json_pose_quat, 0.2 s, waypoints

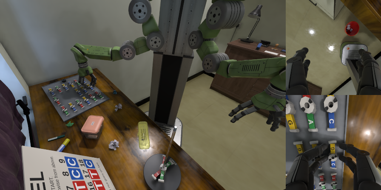R 178 -552 22, 3 5 -100, -87 50 0, 29, tips 18 -23 146, 18 23 147, -18 23 146, -18 -23 146. L 358 389 156, 0 0 -100, 0 -100 0, 126, tips 18 74 147, 18 -74 147, -18 -74 147, -18 74 147. Base. Camera 840 27 579, -76 -19 -63, -27 96 3
{"right": {"position": [0.178, -0.552, 0.022], "rotation": [0.023, -0.499, 0.866, 0.013], "gripper": 0.029, "thumb": [0.018, -0.023, 0.146], "index": [0.018, 0.023, 0.147], "middle": [-0.018, 0.023, 0.146], "ring": [-0.018, -0.023, 0.146]}, "left": {"position": [0.358, 0.389, 0.156], "rotation": [0.000, 1.000, 0.000, -0.001], "gripper": 0.126, "thumb": [0.018, 0.074, 0.147], "index": [0.018, -0.074, 0.147], "middle": [-0.018, -0.074, 0.147], "ring": [-0.018, 0.074, 0.147]}, "base": [0.000, 0.000, 0.000]}

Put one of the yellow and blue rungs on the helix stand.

{"right": {"position": [0.178, -0.552, 0.020], "gripper": 0.028, "thumb": [0.018, -0.021, 0.146], "index": [0.018, 0.021, 0.146], "middle": [-0.018, 0.021, 0.146], "ring": [-0.018, -0.021, 0.146]}}
